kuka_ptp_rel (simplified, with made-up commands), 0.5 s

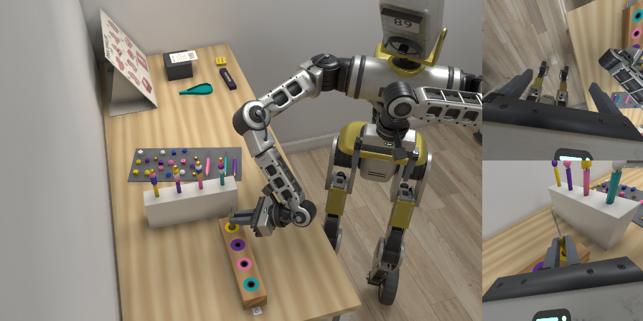R joints 89 35 -128 92 54 -112 -28, 445 -392 95, 2 -93 -38, -100 -2 0, 12. L joints 117 7 -89 81 -65 98 -104, 402 -33 340, 0 0 -100, 0 -100 0, 110. Torso joints 463. Base. Camera 1224 -125 1113, -69 -21 -69, -28 96 -2

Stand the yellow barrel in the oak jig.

R: PTP_REL {A1 -1.81, A2 -0.78, A3 -0.09, A4 -1.75, A5 -0.53, A6 1.03, A7 0.50}
R: GRIP(0.4)
